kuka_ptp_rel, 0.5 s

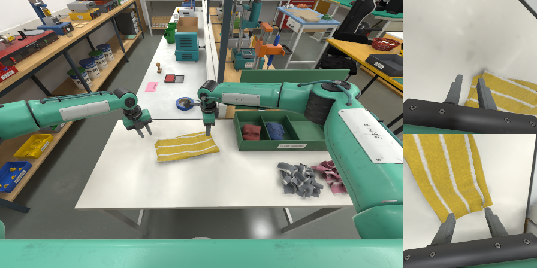R joints 87 16 -103 78 -90 76 -32, 651 -29 82, 0 0 -100, 100 8 0, 55. L joints 86 47 -102 92 91 -70 -113, 625 267 72, 1 -11 -99, 39 -91 11, 28. Torso joints 694. Base. Head 0 49. Camera 135 1 632, 66 0 -75, 0 -100 0

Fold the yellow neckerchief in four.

R: PTP_REL {A1 -0.67, A2 -1.37, A3 0.04, A4 -3.39, A5 0.11, A6 -0.11, A7 -4.76}
R: GRIP(44.9)
L: PTP_REL {A1 -0.27, A2 -2.53, A3 0.36, A4 -0.64, A5 -1.38, A6 -1.37, A7 20.61}
L: GRIP(30.6)
